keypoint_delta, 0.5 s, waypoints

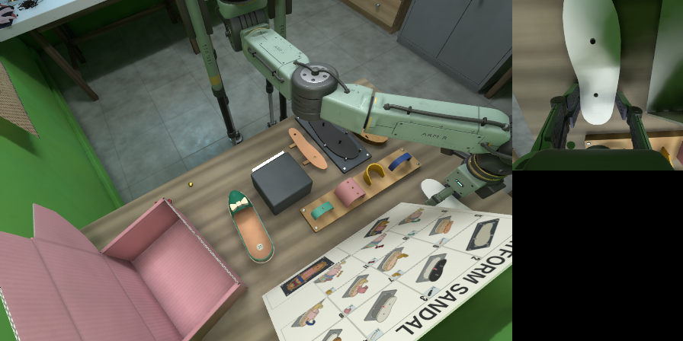R 402 621 236, 0 100 0, -90 0 -44, 58. Base. Camera 1441, -9 88 47, 99 11 0

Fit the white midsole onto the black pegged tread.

R497478502491500496509500505 B500500500
